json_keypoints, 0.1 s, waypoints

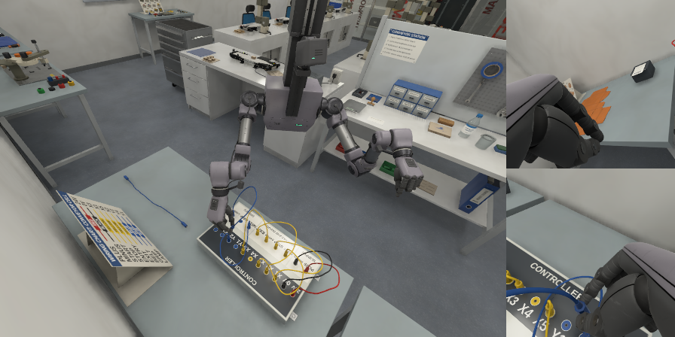R 690 -264 172, 6 40 -91, 90 -41 -12, 2, tips 15 33 125, 21 57 126, 5 43 68, -12 42 60, -27 38 54. L 590 371 313, 42 0 -91, -91 0 -42, 0, tips 12 -42 123, 21 -50 125, 5 -43 68, -11 -41 61, -27 -39 55. Base. Camera 1168 -213 936, -73 3 -68, -2 100 6
{"right": {"points": [683.2, -312.2, 281.9, 680.5, -259.2, 173.7, 700.4, -268.3, 171.0], "thumb": [14.6, 33.0, 124.9], "index": [21.3, 56.7, 125.9], "middle": [5.0, 43.5, 67.5], "ring": [-11.6, 41.8, 59.6], "little": [-27.3, 38.5, 54.2]}, "left": {"points": [539.7, 371.0, 421.5, 581.2, 370.7, 308.5, 599.3, 370.7, 316.9], "thumb": [11.9, -42.0, 123.0], "index": [20.6, -49.9, 125.4], "middle": [5.0, -43.5, 68.1], "ring": [-11.5, -40.9, 60.8], "little": [-27.4, -38.8, 55.1]}, "base": [0.0, 0.0, 0.000]}

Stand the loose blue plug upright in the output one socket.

{"right": {"points": [679.6, -355.0, 261.9, 681.2, -274.0, 172.8, 699.8, -280.5, 169.5], "thumb": [16.6, 41.6, 122.9], "index": [20.3, 48.3, 123.0], "middle": [5.0, 44.5, 65.1], "ring": [-11.4, 41.3, 59.5], "little": [-27.3, 38.9, 53.9]}, "left": {"points": [541.4, 370.6, 421.2, 582.2, 369.9, 307.9, 600.4, 369.9, 316.2], "thumb": [13.2, -44.8, 122.3], "index": [20.6, -48.6, 124.9], "middle": [5.0, -43.5, 68.0], "ring": [-11.5, -40.9, 61.1], "little": [-27.1, -38.8, 55.4]}, "base": [0.1, -0.2, 0.000]}
